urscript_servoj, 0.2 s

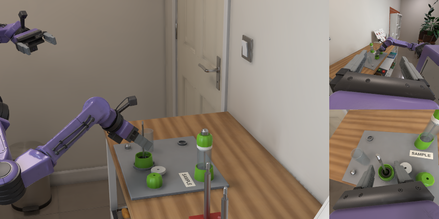R joints 147 112 44 130 43 75 1, 495 -407 978, 73 5 -68, 6 -100 0, 57. L joints 160 80 47 140 8 -32 115, 338 58 1221, 13 -99 -7, -97 -12 -21, 94. Torso joints 692. Camera -171 -1675 1630, 48 80 -35, 86 -51 -1
servoj([2.5604, 1.9486, 0.7638, 2.2641, 0.7495, 1.3116, 0.0239]) # right
rq_move(102) # right
servoj([2.7982, 1.3955, 0.8202, 2.4429, 0.1320, -0.5619, 2.0080]) # left
rq_move(0) # left
set_torso([0.692])

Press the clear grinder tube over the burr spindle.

servoj([2.6228, 1.8439, 0.8669, 2.2298, 0.8421, 1.4524, -0.0080]) # right
rq_move(88) # right
